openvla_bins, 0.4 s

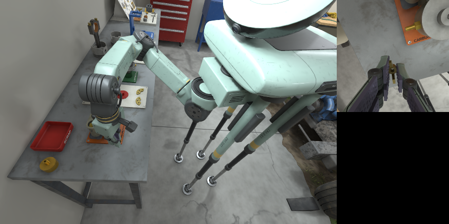R -187 99 540, -12 63 77, 31 -71 63, 11. Base. Camera 1500, 11 -63 -77

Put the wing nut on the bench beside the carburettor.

124 175 174 128 128 128 14 128 128 128
